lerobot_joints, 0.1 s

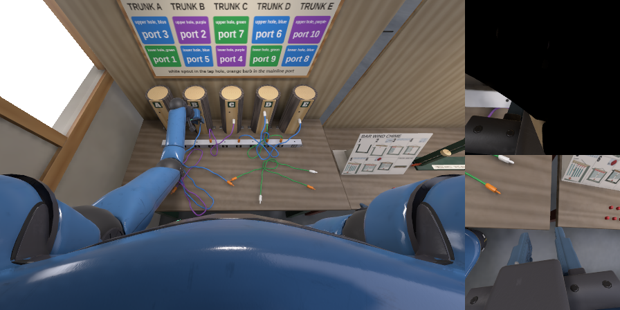R joints 87 -5 130 30 -106 -91, 208 -549 1093, 50 -22 -84, 20 -91 36, 36. L joints 4 33 64 16 -76 -1, 709 196 1012, 36 -24 -90, 1 -97 26, 30. Torso joints 831. Base. Head 0 62. Camera 95 0 1738, 47 0 -88, 0 -100 0
{"right_j1.pos": 86.7, "right_j2.pos": -5.3, "right_j3.pos": 129.9, "right_j4.pos": 30.3, "right_j5.pos": -105.9, "right_j6.pos": -90.6, "right_grip.pos": 38, "left_j1.pos": 3.5, "left_j2.pos": 33.0, "left_j3.pos": 64.0, "left_j4.pos": 15.7, "left_j5.pos": -76.2, "left_j6.pos": -1.2, "left_grip.pos": 31, "t1.pos": 831.1, "forward.pos": 0.0, "left.pos": 0.0, "turn_left.pos": 0.0, "pan.pos": 0.0, "tilt.pos": 62.0}

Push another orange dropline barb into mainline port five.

{"right_j1.pos": 86.6, "right_j2.pos": -5.3, "right_j3.pos": 129.9, "right_j4.pos": 30.2, "right_j5.pos": -105.9, "right_j6.pos": -90.5, "right_grip.pos": 38, "left_j1.pos": 3.7, "left_j2.pos": 32.7, "left_j3.pos": 64.8, "left_j4.pos": 15.7, "left_j5.pos": -76.8, "left_j6.pos": -1.2, "left_grip.pos": 36, "t1.pos": 831.1, "forward.pos": 0.1, "left.pos": 0.0, "turn_left.pos": 0.0, "pan.pos": 0.0, "tilt.pos": 61.9}
